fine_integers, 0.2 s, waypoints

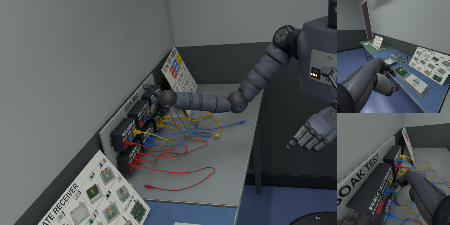R 600 -569 178, 48 -47 -74, -72 -70 -2, 0, tips 17 37 124, 16 58 126, 6 45 63, -10 43 56, -22 42 51. L 533 277 385, 41 -52 -75, -89 -40 -21, 11, tips 15 -28 124, 15 -65 126, 6 -43 74, -10 -40 66, -22 -39 59. Base. Camera 1181 954 953, -37 -82 -43, -87 47 -15
60008,-56889,17773,24923,-10613,9722,0,1719,3669,12376,1572,5796,12581,636,4516,6273,-997,4312,5562,-2187,4190,5080,53322,27683,38465,22571,-15843,10078,1076,1481,-2824,12416,1535,-6472,12567,619,-4329,7402,-957,-3984,6573,-2166,-3938,5936,0,0,0

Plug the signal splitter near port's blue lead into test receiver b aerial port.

60023,-56933,17744,24987,-10537,9751,186,1719,3469,12376,1572,5996,12581,632,4522,6272,-1010,4340,5549,-2148,4190,5074,53409,27773,38363,22655,-15749,10134,1085,1512,-2780,12419,1523,-6446,12563,612,-4338,7422,-960,-4076,6474,-2154,-3939,5944,-14,-4,-1
